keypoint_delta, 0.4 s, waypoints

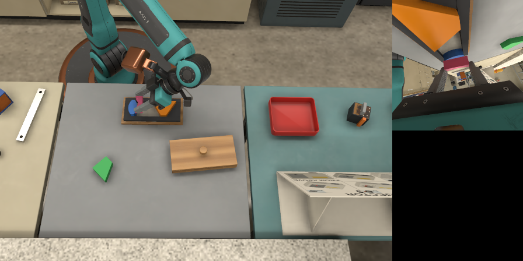R -146 983 578, -75 65 -8, 1 -11 -99, 52. Camera 1050, 3 90 44, 100 -3 0

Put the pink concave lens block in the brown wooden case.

R500505500502500493500503513
